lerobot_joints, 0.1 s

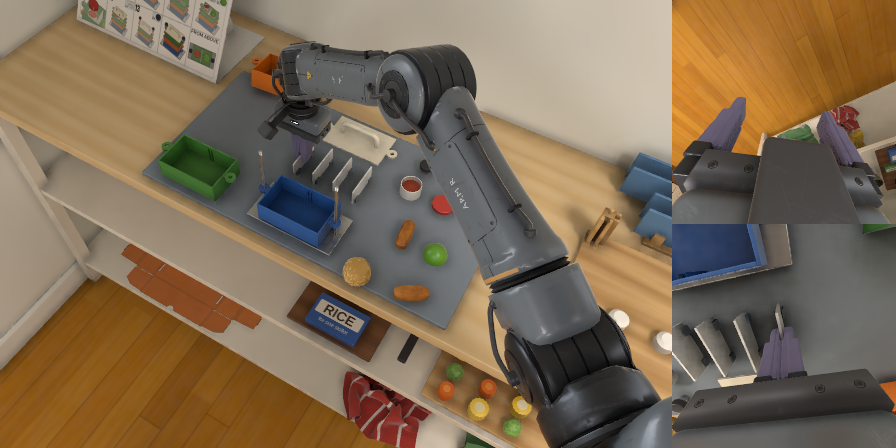R joints -12 112 -62 60 -22 50 -138, 148 -861 892, 0 0 -100, 66 -76 0, 2. L joints 20 -6 -56 93 37 -113 21, 385 -76 771, 0 0 -100, 0 -100 0, 94. Torso joints 357. Base. Camera 360 -93 1794, -20 -53 -82, -95 32 2
{"right_j1.pos": -12.2, "right_j2.pos": 112.2, "right_j3.pos": -61.9, "right_j4.pos": 60.4, "right_j5.pos": -22.2, "right_j6.pos": 49.8, "right_j7.pos": -137.7, "right_grip.pos": 2, "left_j1.pos": 20.0, "left_j2.pos": -5.7, "left_j3.pos": -56.2, "left_j4.pos": 92.6, "left_j5.pos": 36.9, "left_j6.pos": -112.7, "left_j7.pos": 20.7, "left_grip.pos": 100, "t1.pos": 356.9, "forward.pos": 0.0, "left.pos": 0.0, "turn_left.pos": 0.0}

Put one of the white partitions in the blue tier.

{"right_j1.pos": -11.6, "right_j2.pos": 113.2, "right_j3.pos": -62.5, "right_j4.pos": 60.8, "right_j5.pos": -22.2, "right_j6.pos": 50.5, "right_j7.pos": -137.6, "right_grip.pos": 0, "left_j1.pos": 20.0, "left_j2.pos": -5.7, "left_j3.pos": -56.2, "left_j4.pos": 92.5, "left_j5.pos": 36.9, "left_j6.pos": -112.7, "left_j7.pos": 20.7, "left_grip.pos": 100, "t1.pos": 357.0, "forward.pos": 0.0, "left.pos": 0.0, "turn_left.pos": 0.0}
